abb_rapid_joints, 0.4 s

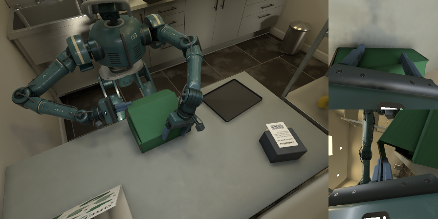R joints 53 69 -70 119 5 30 -49, 418 -101 926, 24 97 10, 43 -2 -90, 2. L joints 100 8 -110 45 -50 72 29, 612 18 853, 0 -39 -92, -2 -92 39, 90. Torso joints 246. Base. Camera 999 -190 1542, -59 26 -76, 46 89 -5
T_ROB_R: MoveAbsJ [52.6,69.0,-69.7,118.8,5.4,30.0,-49.2], vmax, fine, tool0;
T_ROB_R: g_MoveTo 2.2;
T_ROB_L: MoveAbsJ [99.9,7.8,-109.6,45.2,-50.4,72.2,29.5], vmax, fine, tool0;
T_ROB_L: g_MoveTo 89.8;
Set_torso [246.0];
Set_base [0.0,0.0,0.0];

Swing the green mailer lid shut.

T_ROB_R: MoveAbsJ [52.2,62.6,-65.1,109.6,3.0,37.5,-66.2], vmax, fine, tool0;
T_ROB_R: g_MoveTo 0.0;
T_ROB_L: MoveAbsJ [99.9,7.9,-109.6,45.3,-50.4,72.3,29.4], vmax, fine, tool0;
